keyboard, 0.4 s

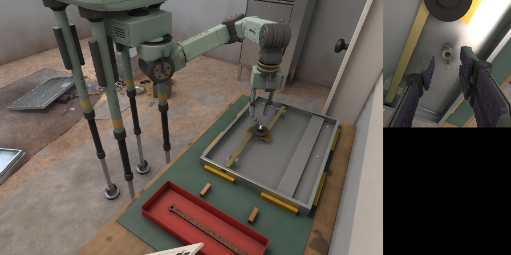R 233 465 699, 1 100 0, -99 1 10, 33. Base. Camera 1346, 1 61 79, 100 -1 0

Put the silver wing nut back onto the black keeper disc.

> f27
